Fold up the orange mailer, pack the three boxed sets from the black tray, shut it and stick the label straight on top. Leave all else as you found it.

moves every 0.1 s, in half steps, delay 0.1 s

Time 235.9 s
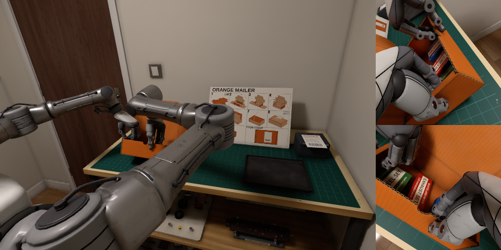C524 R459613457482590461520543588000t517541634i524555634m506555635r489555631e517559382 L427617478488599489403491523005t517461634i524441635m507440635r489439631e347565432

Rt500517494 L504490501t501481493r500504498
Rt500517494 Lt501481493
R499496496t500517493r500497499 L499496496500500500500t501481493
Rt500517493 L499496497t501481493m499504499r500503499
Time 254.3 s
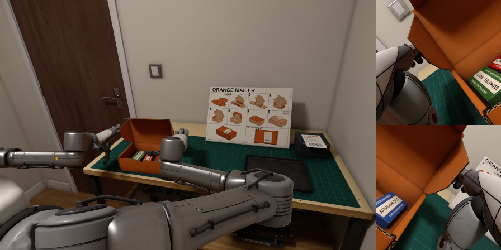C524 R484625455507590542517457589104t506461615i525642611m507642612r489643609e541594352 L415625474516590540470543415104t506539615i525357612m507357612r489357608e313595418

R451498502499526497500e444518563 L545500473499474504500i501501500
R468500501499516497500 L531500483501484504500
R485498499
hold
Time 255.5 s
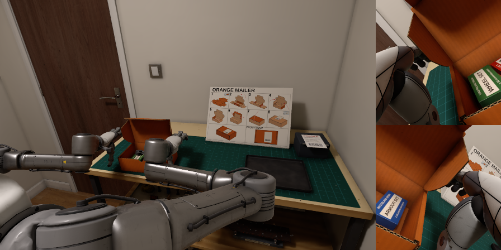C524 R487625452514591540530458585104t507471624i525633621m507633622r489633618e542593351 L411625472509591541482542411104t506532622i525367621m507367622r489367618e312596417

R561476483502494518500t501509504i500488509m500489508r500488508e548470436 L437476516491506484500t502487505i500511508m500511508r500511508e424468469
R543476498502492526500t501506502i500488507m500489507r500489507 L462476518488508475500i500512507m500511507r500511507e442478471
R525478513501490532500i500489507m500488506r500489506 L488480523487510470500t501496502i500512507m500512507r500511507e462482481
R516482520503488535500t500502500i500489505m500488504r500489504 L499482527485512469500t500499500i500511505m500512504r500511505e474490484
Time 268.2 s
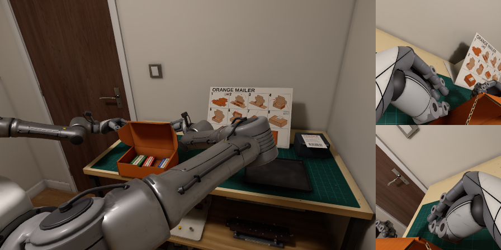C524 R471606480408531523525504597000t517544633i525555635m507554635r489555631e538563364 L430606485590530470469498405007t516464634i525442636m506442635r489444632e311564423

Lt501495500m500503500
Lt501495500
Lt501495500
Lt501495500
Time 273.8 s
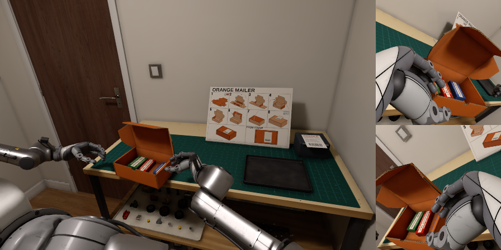C524 R477613414412532535538501593034t515526634i525576635m507576636r488576631e553608295 L403616438586531458456500410034t514474635i525424636m506424635r489424632e282559400

R402528447504510501500e426630483 L525524435e511506512
R403528451502510501500 L542530445500504500500e527512531
R404532473502508501500 L557532458e549510549
R408542497502506501500 L563534471e562510558
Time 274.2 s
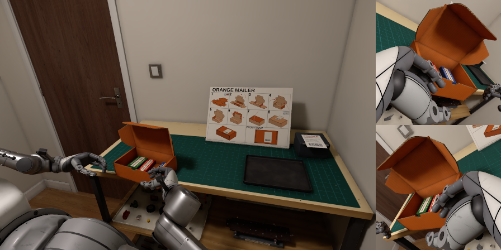C524 R456620405415531543545500589034t515526634i525576635m507576636r488576631e535634293 L411622426585530456454500411034t514474635i525424636m506424635r489424632e287561406

R416548528 L567536479e572506561
R429546547 L563532484
R461530544 L544518496
R498510531 L522504510
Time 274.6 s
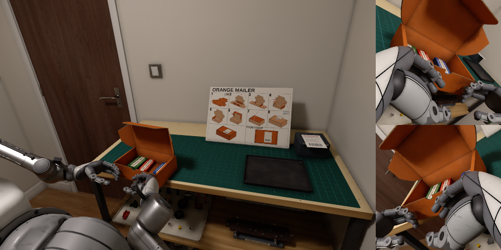C524 R442629414416531544546500589034t515526634i525576635m507576636r488576631e519648302 L423629424585530456454500411034t514474635i525424636m506424635r489424632e300563416

R515498524500498500500e507492522 L513496517
R519498526500496500500e516488522 L512496519500498500500
R519500530500492500500 L513498524500494500500
R519500532500490500500 L513500524500490500500
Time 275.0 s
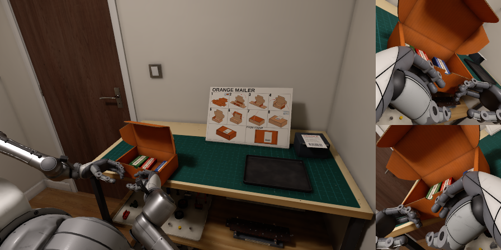C524 R445629419414531541543500590034t515526634i525576635m507576636r488576631e523645307 L426629428585530457455500411034t514474635i525424636m506425635r489424632e303563418

R519498532500490500500 L515498524502488501500
R519498530500490500500 L516498522502488501500
R519496530500490500500 L514498520500488500500
R519496530500490500500m499500499 L514498522500488500500
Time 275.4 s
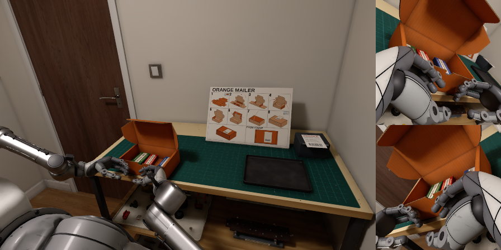C524 R449629426411531534536500593034t515526634i525576635m507576636r488576631e530637313 L429629434589530465463500407034t514474635i525424636m506425635r489424632e308561421

R519498532500490500500 L516498522499490502500
R517498529500492500500 L516498520499490502500
R513498517m500501500 L509498512
R505498504500498500500 L501498503
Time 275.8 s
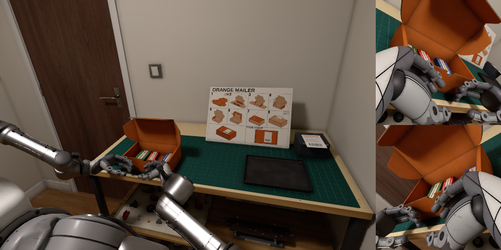C524 R452629432409530529531500595034t515526634i525576635m506575635r488576631e536630319 L432629439591531471469500405034t514474635i525424636m506425635r489424632e312560423

hold
hold
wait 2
R500498500 L500500500
R500498500
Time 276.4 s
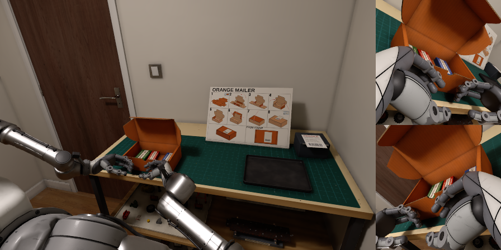C524 R452629432409531529530500595034t514526634i525576635m506576635r488576631e536630319 L432629439590531471469500405034t514474635i525424636m506425635r489424632e312560423

hold
Rm501500501
L501498498
hold
R513490486t499496500i500503500m500503500r500503500 L482490496t500501500i500499500m500498500r500498500
R538476464t499493500i500507500m500507500r500507500 L451476489t499505500i500495500m500494500r500495500
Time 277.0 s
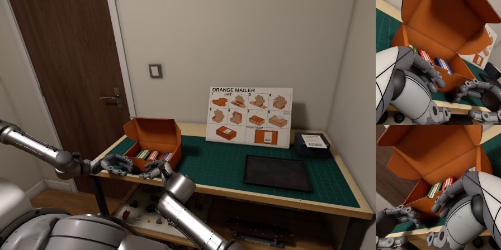C524 R453629432409531529530500595035t514525634i525576635m507576636r488577631e537629318 L431629439590531471470500405034t514474635i525424636m506424635r489424632e311559422

R562462456t498490500i500510500m499510500r500510500 L425464495t499508500i500492500m500491500r500491500
R580454464t499491500i500509500m500509500r500509500 L413454514t498511500i500490500m500490500r500490500
R592454479 L410452532501500498500r500492500
R596452491 L412454546503500499500
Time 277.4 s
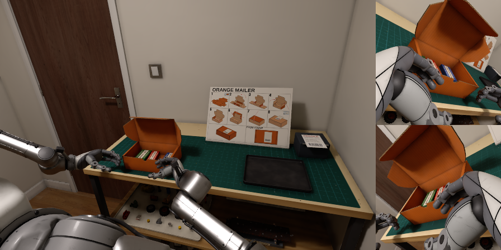C524 R470620424409531529530500595056t513515634i525587635m507587636r488587631e549613308 L414620441591531471470500405055t513485635i525414636m506413635r489413632e293555411

R591456513503498499500 L432458561504500499500
R582462545508498496500 L459462581507498498500e472524477
R570472573510500497500 L490470596508498496500e504538508
R560478589510500497500 L509478603510498495500e521546524
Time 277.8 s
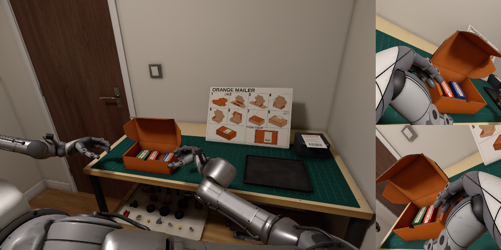C524 R487612433409531529529495595058t513514634i525588635m507588636r488588631e557593312 L404612458591532473470504405058t512486635i525413636m506413635r489412632e286559405

R554480593510500495500 L519482604510498495500e536546536
R553478592510500495500e489448585 L521480605511496493500e551530543
R543482589510500495500e481464585 L526480596511496493500
R529484586508500496500 L532482585510498495500
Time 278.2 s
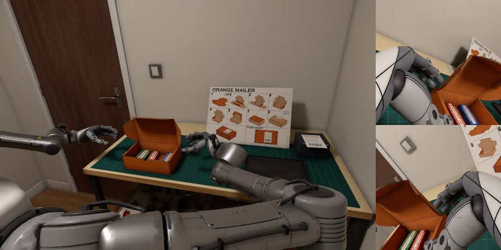C524 R498609453410531530528488595058t513514634i525588635m507588636r488588631e555581329 L409609480592531476471512405058t512486635i525413636m506412635r489412632e295564413

R512486580505502498500 L541484571
R492488571503502499500 L549486555
R483492549 L542488532503498499500
R486496521 L523492512
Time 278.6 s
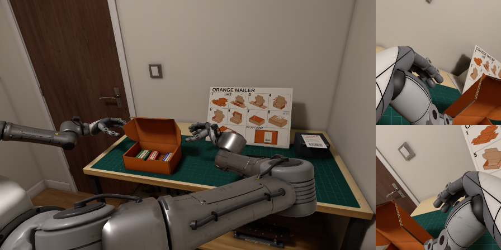C524 R499606469410530531528485595058t513514634i525588635m507588636r488588631e550578344 L417607493592531476471515405058t512486635i525413636m506412635r489412632e307565420

R493498502
hold
hold
hold
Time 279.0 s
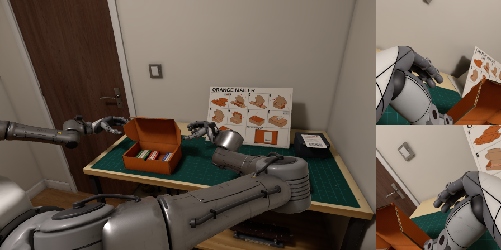C524 R498606469410531532528485595058t513514634i525588635m507588636r488588631e550578344 L418606493592531477472515405058t512486635i525413636m506412635r489412632e307565421

hold
R499500497
hold
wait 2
R494498500 L506498500
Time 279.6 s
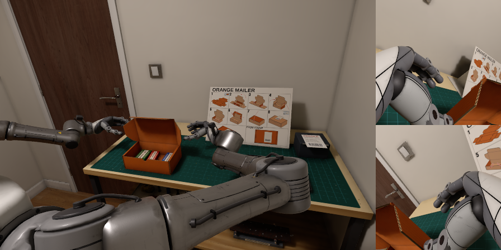C524 R498606469410531532528485595058t513514634i525588635m507588636r488588631e550578344 L418606493592531477472515405058t512486635i525413636m506412635r489412632e307565421

R487498502 L514496503
R482498502 L517496500
R482498502 L517498493
R481498500 L517500489
